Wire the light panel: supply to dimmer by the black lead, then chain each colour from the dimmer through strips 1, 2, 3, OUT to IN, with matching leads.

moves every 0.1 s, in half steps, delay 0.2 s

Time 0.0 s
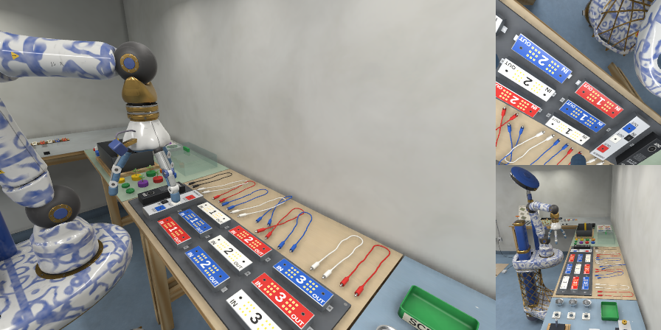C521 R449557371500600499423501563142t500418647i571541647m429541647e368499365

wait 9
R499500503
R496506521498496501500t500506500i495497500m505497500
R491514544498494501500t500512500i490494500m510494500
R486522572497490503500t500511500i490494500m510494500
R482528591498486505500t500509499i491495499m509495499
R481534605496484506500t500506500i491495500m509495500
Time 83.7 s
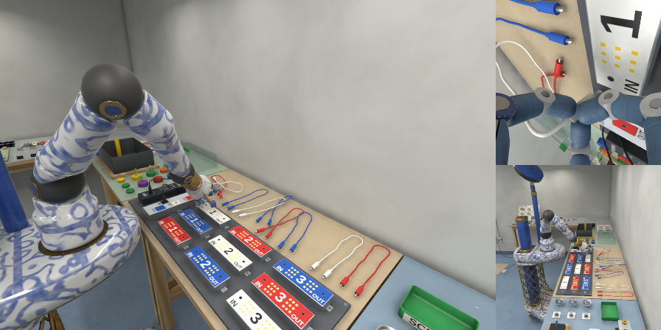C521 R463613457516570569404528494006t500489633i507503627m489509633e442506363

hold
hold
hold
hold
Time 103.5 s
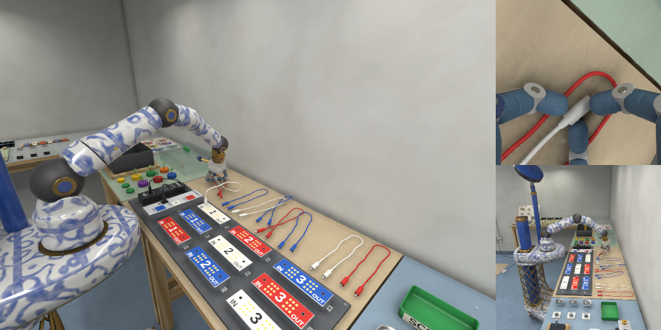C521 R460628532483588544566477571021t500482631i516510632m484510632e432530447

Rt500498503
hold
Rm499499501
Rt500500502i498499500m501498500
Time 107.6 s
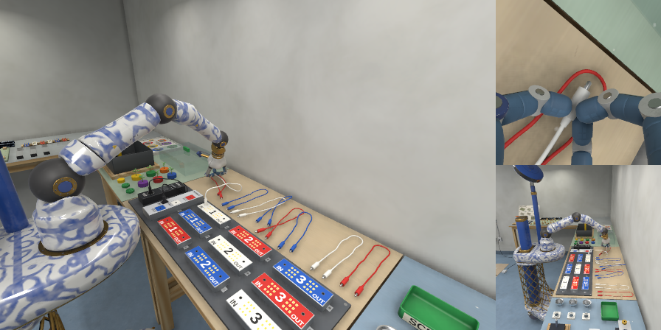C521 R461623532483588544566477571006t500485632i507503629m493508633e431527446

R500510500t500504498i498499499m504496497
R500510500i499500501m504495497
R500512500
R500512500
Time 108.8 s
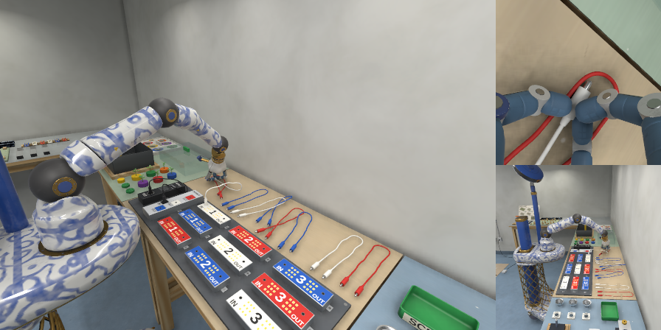C521 R461628532483588544566477571005t500485633i506503629m494508634e432530447

Ri497500500m506492495
Rm506492494
hold
hold
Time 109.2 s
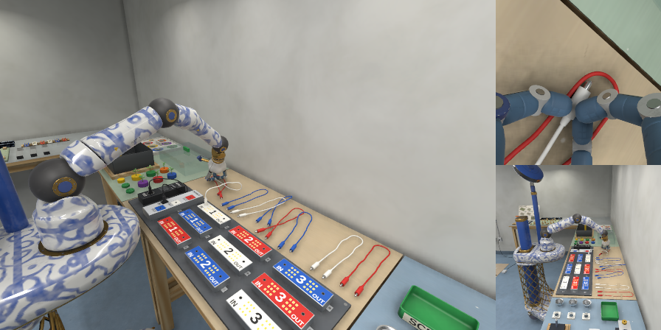C521 R461628532483588544566477571005t500485633i506503629m494508634e432530447

hold
Ri497499499m507493494
R500500500t500504497i500501500m503495495
R500494500t500499498i506505502m496499497
R500484500t500501499i505504503m495499499
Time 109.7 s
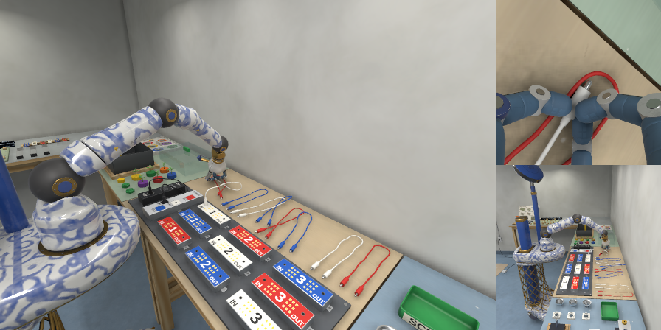C521 R461628532483588544566477571005t500485633i506503629m494508634e432530447

R500472500t500496500i509506503m490502500
R499468498m491502501
R499478498m494502500
Rm498501500
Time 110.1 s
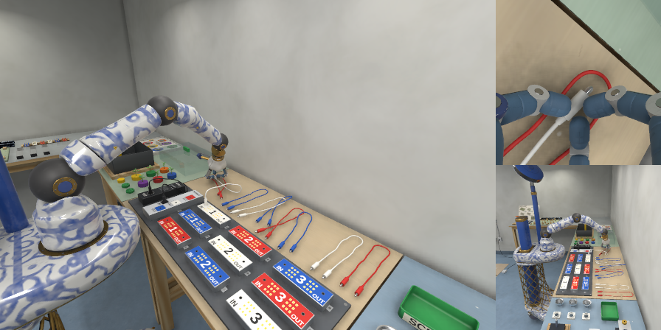C521 R461623532483588544566477571018t500482633i514508632m485509633e431527446

hold
Rm501500500
hold
R500500500499498498500
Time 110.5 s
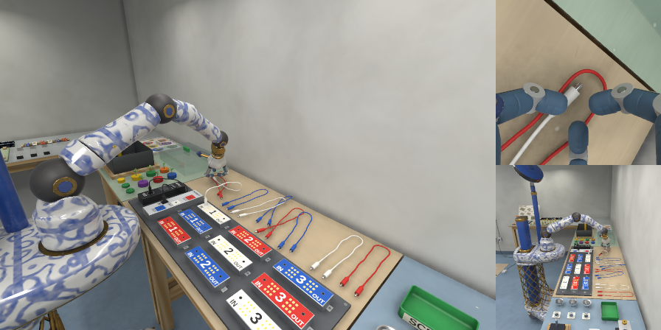C521 R461622532483588544566477571022t500481633i516509633m483510633e431526446

R500504500499492498500
R497508499500488500500
R498510496500484500500
R498510495502484499500
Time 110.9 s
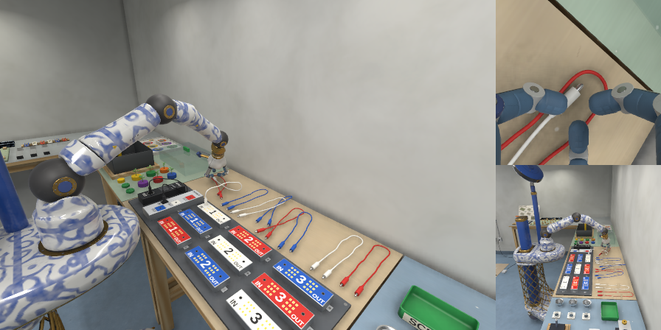C521 R460623532482588543563477574022t500481633i516509633m484510633e432528446

R498510496502486499500
R499510498
R500510500
R498512501
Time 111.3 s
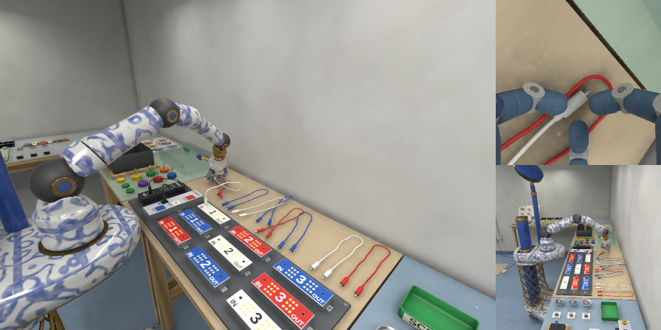C521 R460626531478588542555476580022t500481633i516509633m484510633e434530446

R500512500
R500510500
R500510500
R500510500
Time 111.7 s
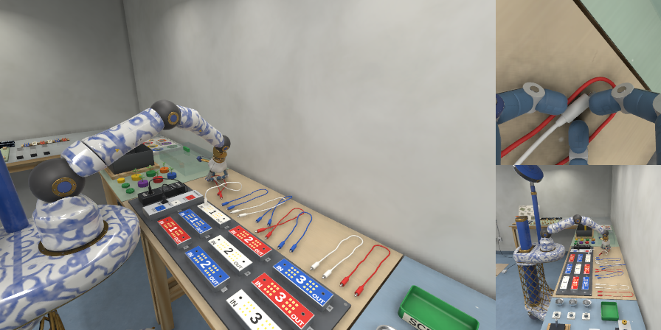C521 R460628531478588542555476580022t500481633i516509633m484510633e434532446

R500510500
R500498500
Rm499499501
hold
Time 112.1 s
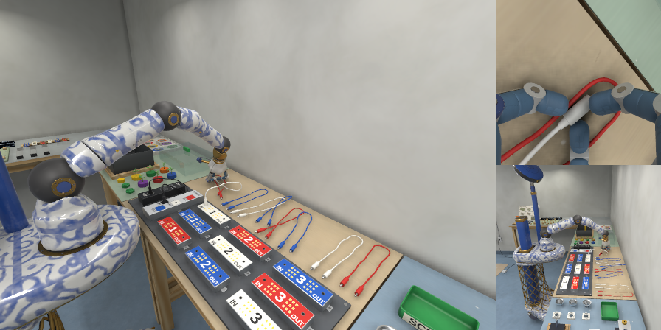C521 R460629531478588542556476580021t500482632i516509633m485510632e434532447

hold
R500500500
hold
R500504500
R500510500m499500500
R500514500
hold
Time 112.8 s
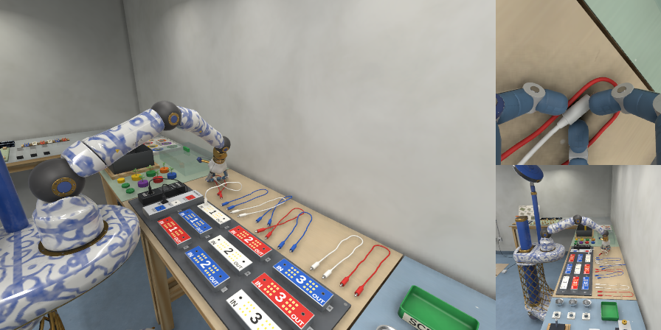C521 R460629531478588542555476580021t500481632i516509633m485509632e434532447

R500512500
hold
Rt500499502m497499502
Rt500498502
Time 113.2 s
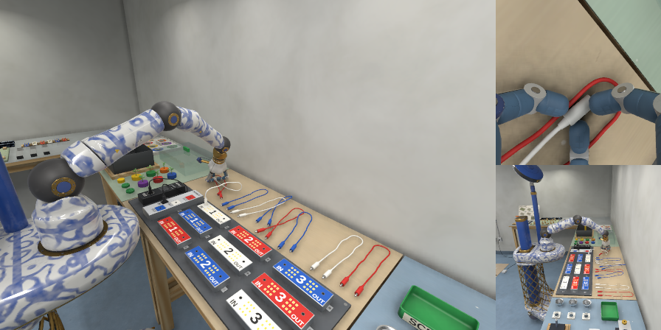C521 R460629531478588542556476580020t500482631i516509632m485510632e434533447

Rt500503501i496498500m502497501
R500516500500500500500t500504501
Rm503497501
Rt500503501i496497500m499500501
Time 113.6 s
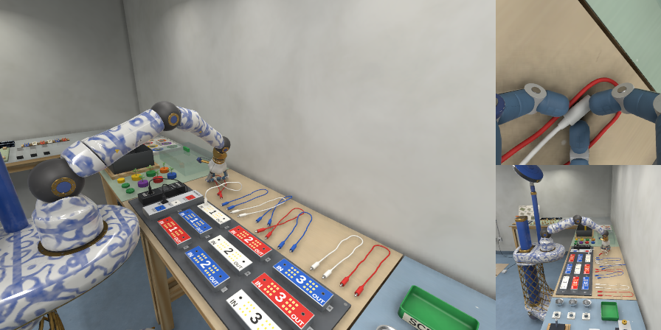C521 R460629531478588542556476580018t500484632i516509632m486509632e434533447

R500518500t500504500
hold
Rt500502500
Rt500499500
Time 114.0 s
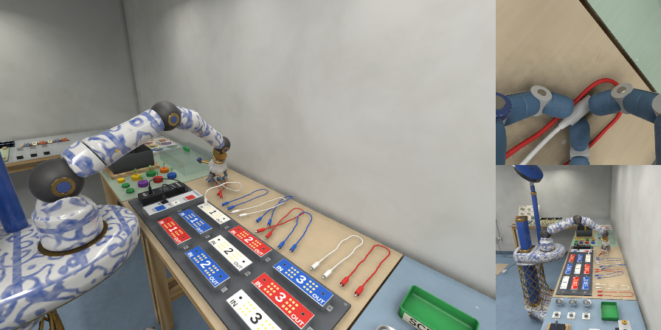C521 R460629531479588542556476579015t500488632i516510632m487509632e434533447

Ri498498500
Rt500502499i497497498m502497499
R498520501t500505497i493496496m505496496
Rt500507497i490494495m508494495
Rt500506497i492495496
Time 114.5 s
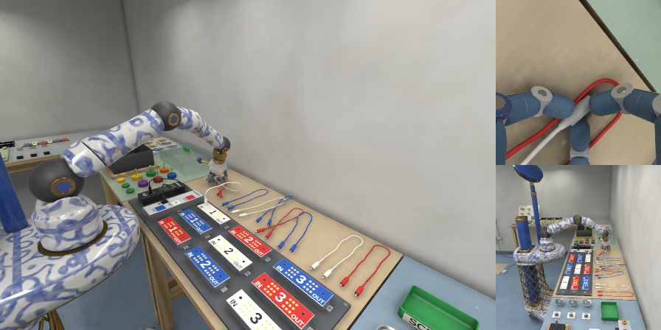C521 R460629531479588542556476579015t500488632i515509631m487509632e434533447

R501516502
Ri497498500
hold
hold
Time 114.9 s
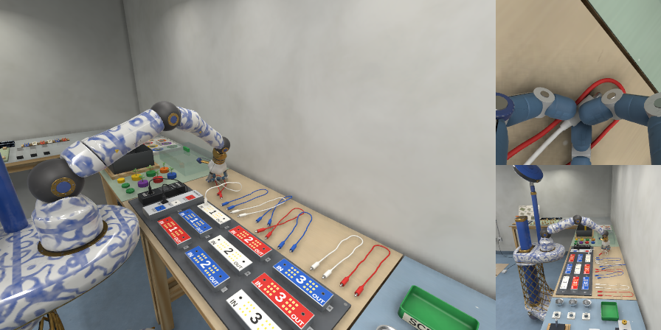C521 R460629530479588541556476580007t500489631i507504626m489510631e434533447

R501506502t500505497i500500502
R501494502i501501503m506493496
R501482502
R498472501t500504498i502501504m504494497
R500470500i502502503m503495497
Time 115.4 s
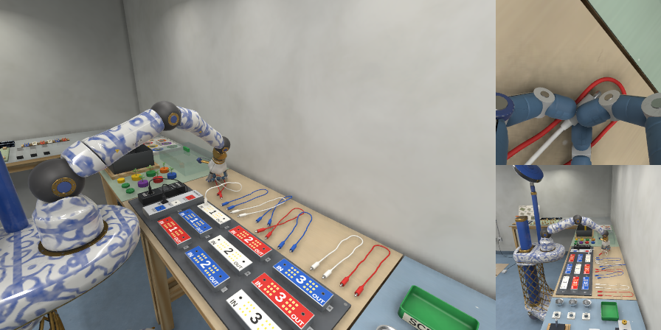C521 R460629531479589541556476580006t500489632i507504626m489510632e434532446

R500472500t500504498
R500480500
hold
hold
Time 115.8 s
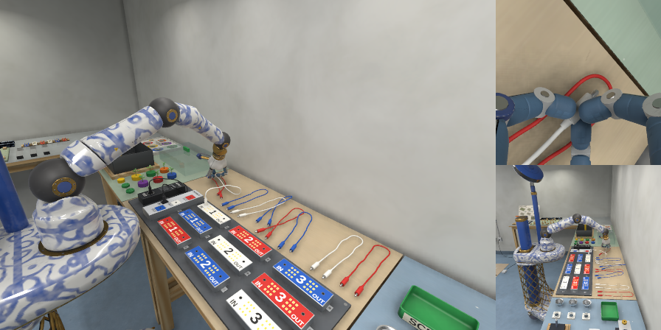C521 R460622531479588542556476580008t500489632i509505629m489509633e433528446

hold
hold
hold
hold
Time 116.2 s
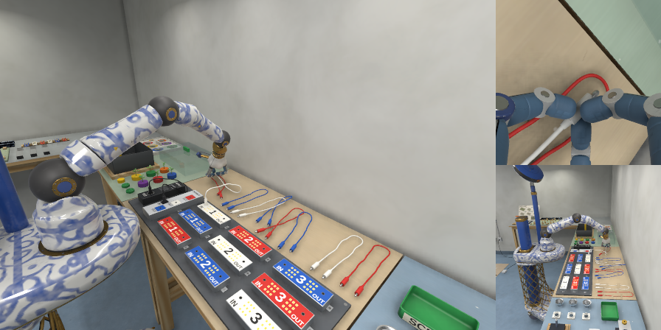C521 R460622531478588542556476580008t500489632i509506629m489509633e433528445

R491478495491500495500
R481452491482498490500
R468422488475498483500
R462406480469498479500i499499500m504495497
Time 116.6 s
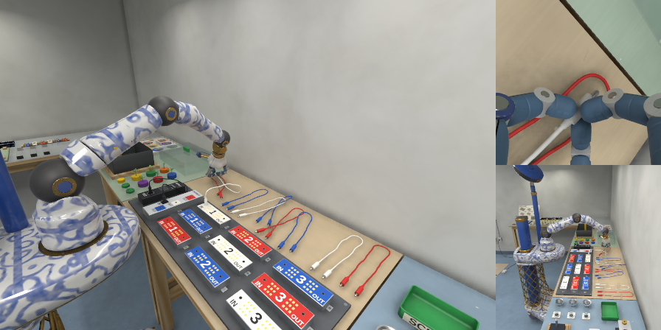C521 R459620530480590538555478581008t500489633i509506629m489509633e429525446

R452406458461498476500t500505497m505495496
R447420432457498473500i498498499
R445436411455498474500
R444448396455498474500
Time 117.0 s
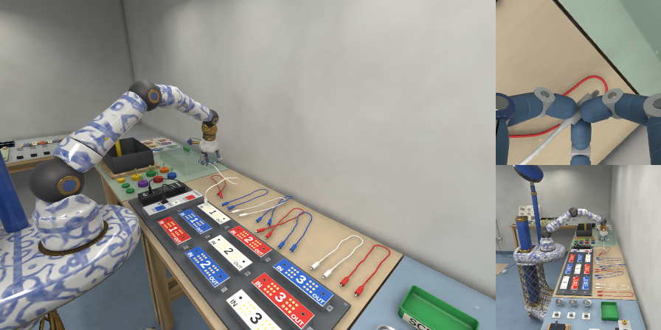C521 R450600521496599513551491585008t500489633i509505629m489509633e412511447

R448460390455500474500
R451468386455500474500i500500501
R462484381455498474500
R474500378455498474500
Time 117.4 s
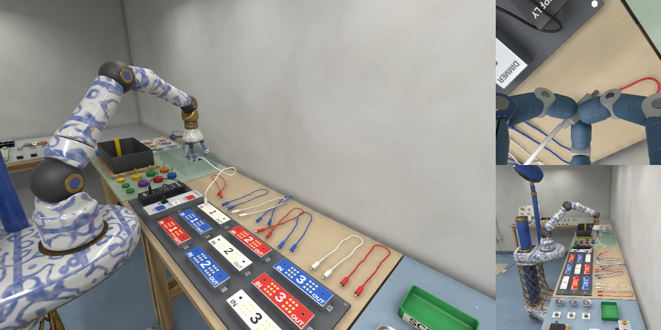C521 R441592501512598487551505586007t500489633i508504628m489509633e396499441

R478510374455500474500
R479514371455500474500
R480522377456500476500
R480534388460500479500i500501501m505494496e459512516
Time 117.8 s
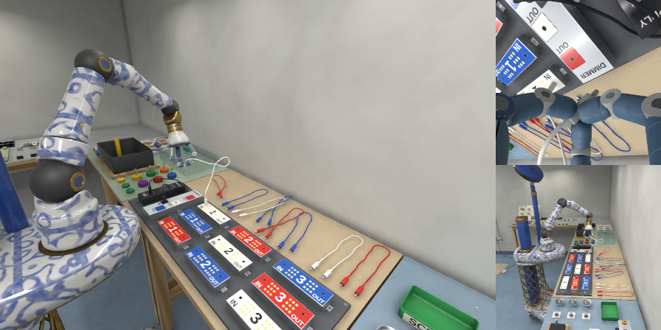C521 R435592475529587460552520583007t500489633i508504628m489510633e386495437

R480560432472500486500
R484582479486500493500
R491578500
R498556501
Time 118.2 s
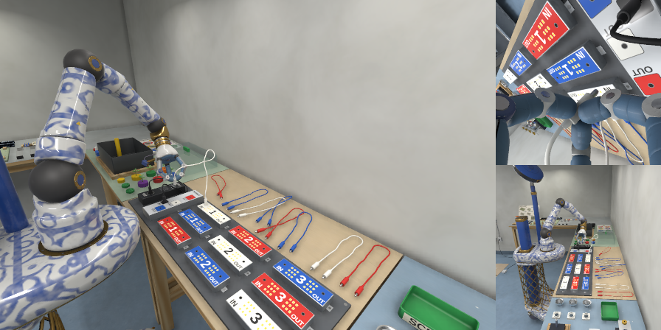C521 R432601457540572443555531577007t500489633i508505629m489510633e380500443

R499528498500500500500t500506497i499499500m506493495
R500510500t500505497i500499501m505494496
Ri501500501
Rt500504497
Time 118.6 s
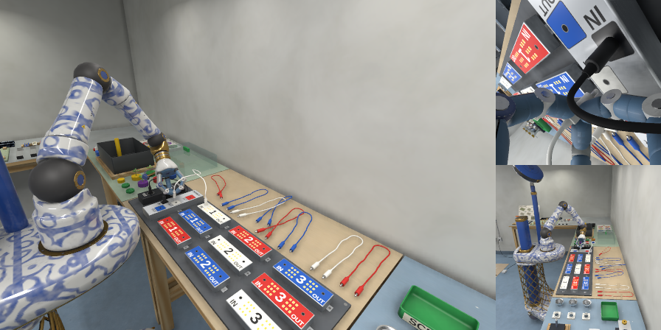C521 R431611457540570441556532577007t500489633i508505629m489510633e380505448

hold
R500500500i500500501m504494497
R497506499506504493500
R496512500509508487500
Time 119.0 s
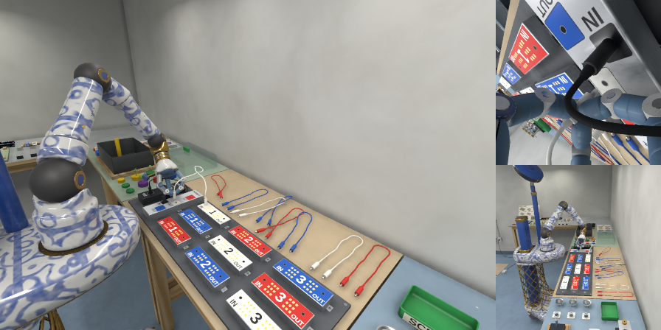C521 R431611457540570441556532577007t500489633i508505629m489510633e380505448

R496512500507506490500
R500510500
R505508498
R507506497
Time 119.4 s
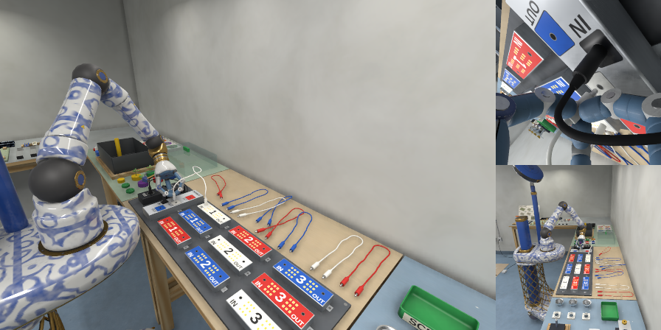C521 R430613458542571443560525576007t500489633i508505630m489509633e378506449

R507506497
R505506498503500501500
R504506498505500502500
R500504500509500505500
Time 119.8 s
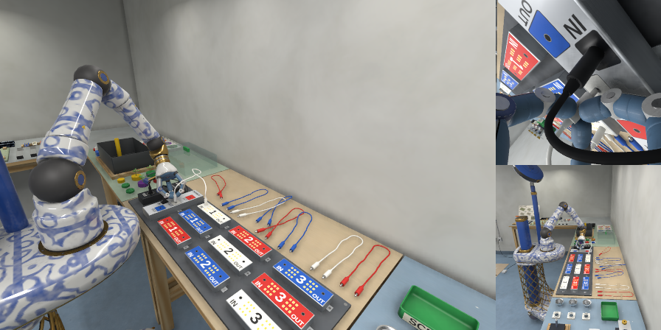C521 R432614457542571443560525576007t500489633i508505630m489509633e379506449

R499504503512500508500t500506497m505494496
R499504503515500509500i499499499m506494495
R501504502512500508500t500507496i498499499m507494495
hold
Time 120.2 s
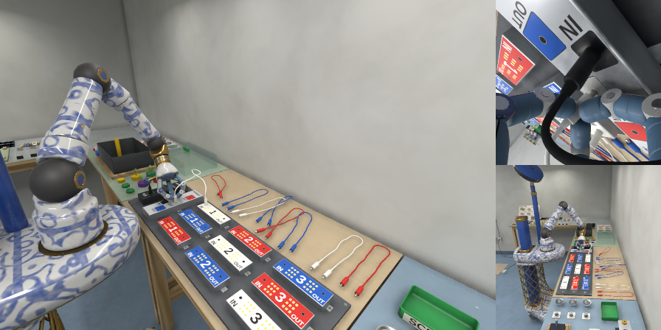C521 R432615457539576448559522577007t500489633i508505630m489509633e381503446

hold
hold
hold
R497502503502500499500t500508495i498499499m508493494
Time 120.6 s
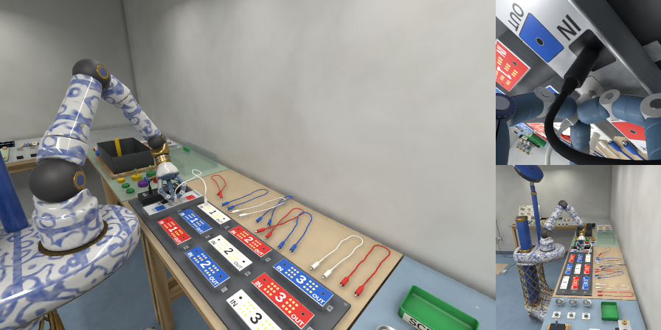C521 R432615457537579451559521578006t500489633i507504629m489509633e382502445

R496502506503500501500i497498498m509492493
R495504509505500502500t500509494
R497506508505500502500m510492492
R497506503
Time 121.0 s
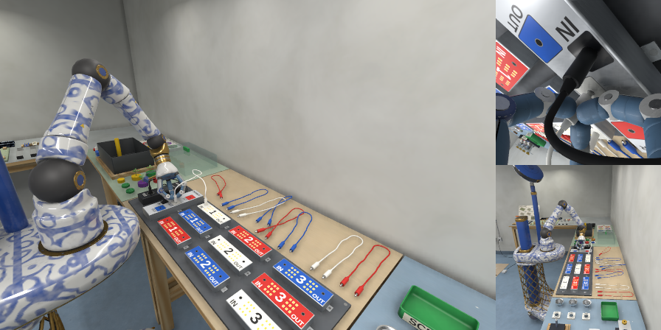C521 R431615458537579452559520578005t500489634i506503628m489509633e382502445

R499506503
R500508500
hold
hold
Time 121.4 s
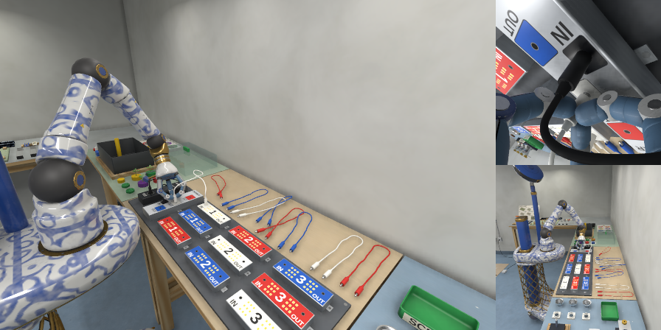C521 R431616459537580453558519579005t500489634i505503628m489509633e382502445

R501506502
hold
hold
hold
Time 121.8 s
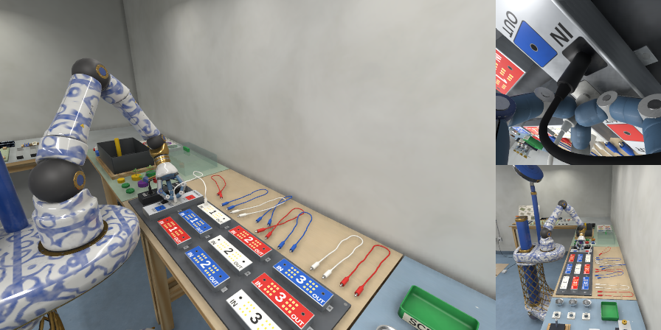C521 R431616459537580453558519579005t500489633i505503627m489509633e382502445

R500504500t500507495i500499500m509493493
R500500500502502505500t500501497i505502503m503496496
R503490501515510524500t500494499i510505505m497499499
R506478499531514541500t500492500i511506505m495501500
R507472497548510542500t500492500i508505503m494501500
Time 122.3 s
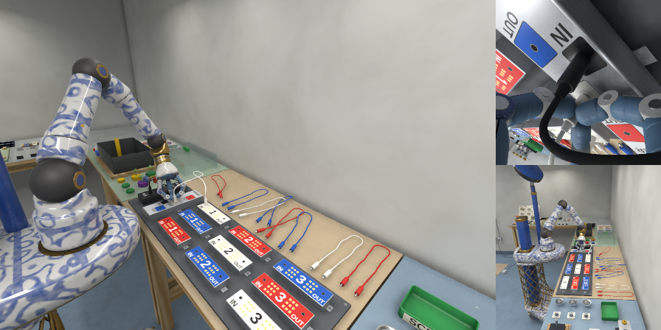C521 R431616459530584455559520578009t500487632i509505630m488509633e385500443

R506476493555504534500t500496500m495501500
R504484494554502526500
R506490493547502521500t500505500i497499500m502498500
R505496496530500513500t500506500i496498500m504498500
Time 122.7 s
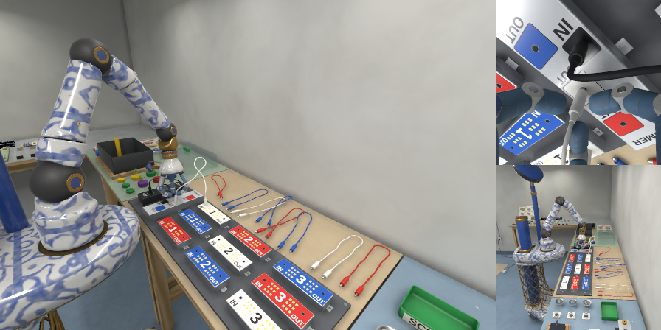C521 R431612458505599487559507581024t500480632i517510633m482510633e397488424

Ri496497500m504498500
R500500500t500504500i496497500m505498500
Rt500504500i496497500m505498500
Rt500504500i495498500m505498500
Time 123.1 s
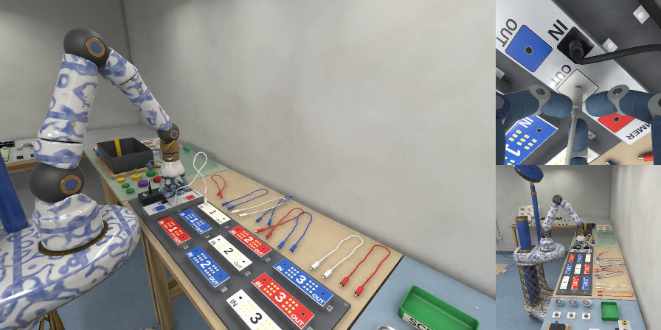C521 R431611458499600500558500581013t500486632i513507633m486508633e400486418

Rt500504500i495498500m505497500
Rt500504500i495498500m505497500
Rt500499500i495497500m501499500
Ri495497500
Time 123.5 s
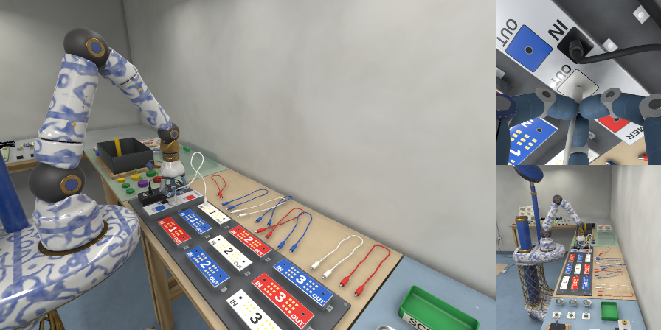C521 R431611458499600500558500581003t500490633i507504633m491506634e400486418

Rt500499499i495497499
Rt500501499i499499498m502499498
Rt500505498i496497496m506497496
Ri495497495m507496495
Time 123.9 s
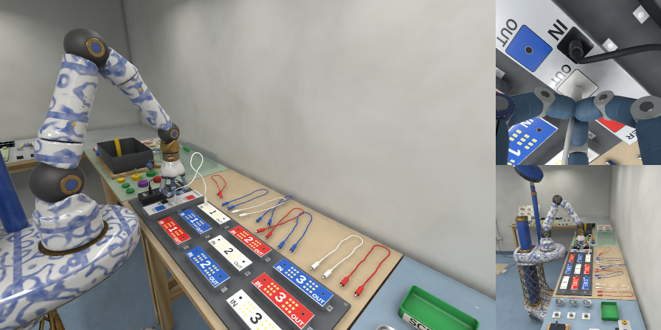C521 R431611458499600500558500581002t500489632i504502633m490505633e400486418

Rt500505497m507496495
Rt500505497i494496495m508495494
Rt500506496i493496494m509495493
R501506502m510494493
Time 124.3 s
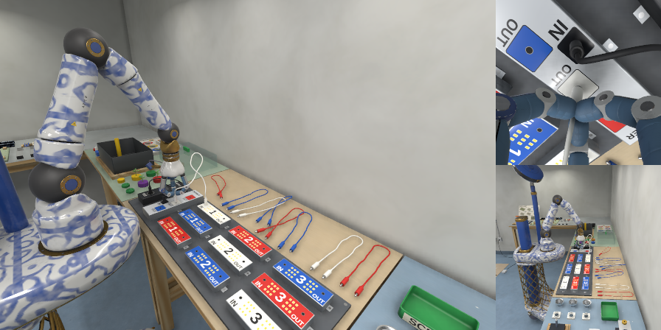C521 R431611458499600500558500581001t500490633i504502633m491506633e400486418

R501512502t500507496i492495493
R499518503t500507495i491495492m511493492
R498524501t500508495i490494492m512493491
R498526501i490494491
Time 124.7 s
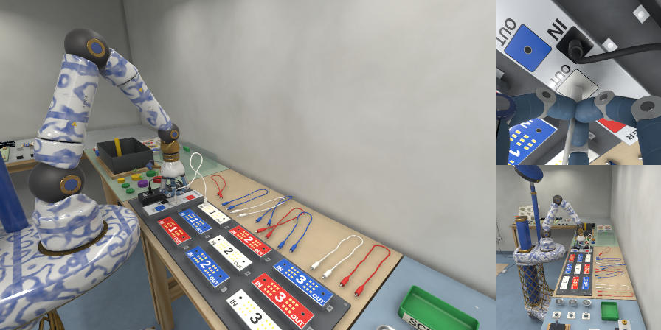C521 R431612458500600500558500581001t500490632i504502632m491506633e400486419

R499528498t500509494i489493491m513492490
R499530498t500510494i488493490m514492489
R501528497i486493490m515491490
R501528497i486492490
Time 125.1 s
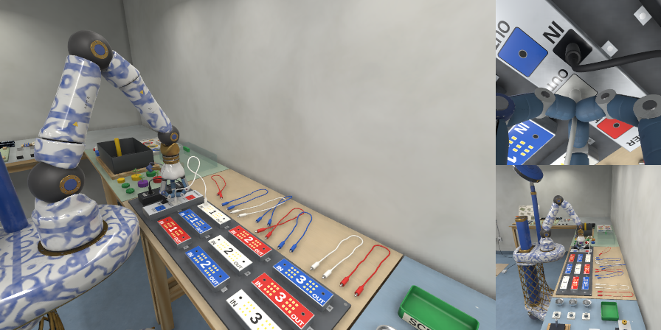C521 R431614459500600501558499581003t500489631i505503631m490506631e401487420

hold
hold
hold
hold
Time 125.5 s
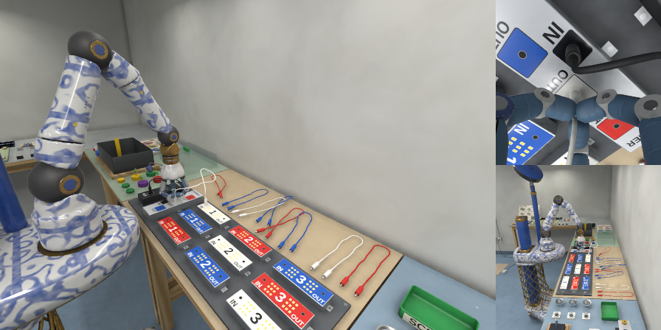C521 R431614459500600501558499581003t500489631i505503631m490506631e401487420

hold
hold
hold
hold
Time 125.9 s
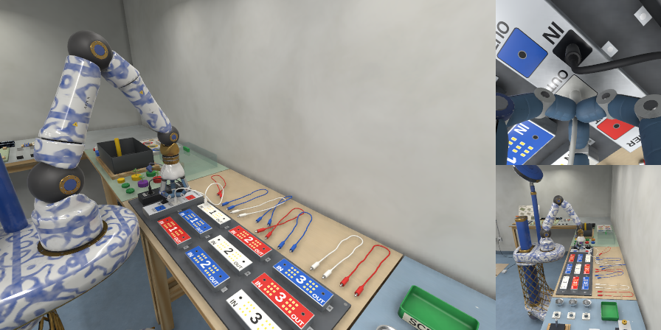C521 R431614459500600501558499581003t500489631i505503631m490506631e401487420

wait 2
R503524497t500508496i489494492m513492493
R504520494t500501499i499499497m504497497
R504516494t500493501i509505501m495502501
R502512495t500491502i512507502m492504502
R501508497t500489504i513508504m490504504
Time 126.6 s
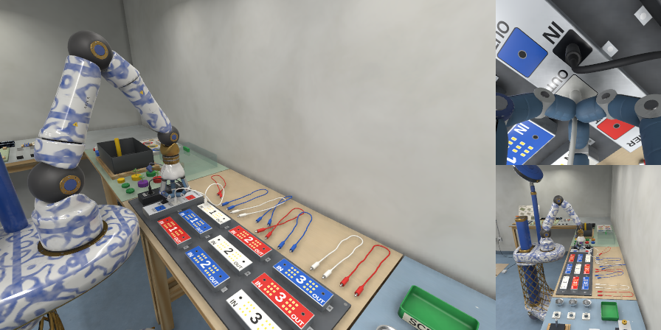C521 R431614459500600501558500581003t500489630i506503630m491506630e401487420

R499504498m489505505
R501500497t500498501i503502501m488505507
R502492499t500502500i498500500m495502503
R498478505
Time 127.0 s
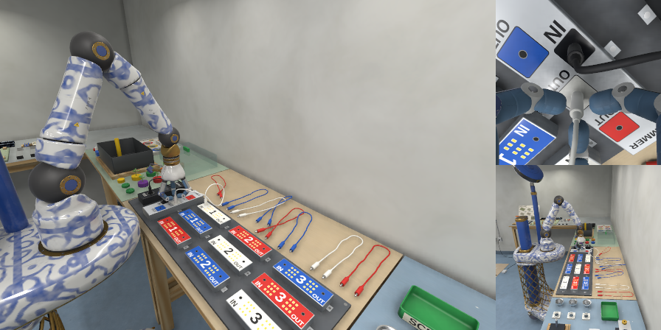C521 R431615458499600500558500581026t500479633i519510633m482510632e401487420

R496466511i498499500m501499500
R492458517m503499500
R490454522m504498499
R488448527
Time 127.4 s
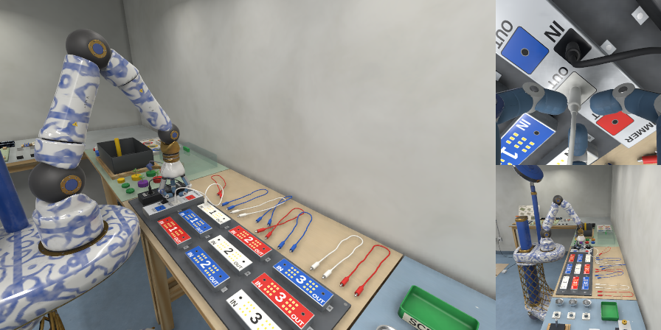C521 R431610460500600500558500581025t500481633i516510633m480511634e399485417

R488446527m502499499
R492454521
R494468511
R498482505
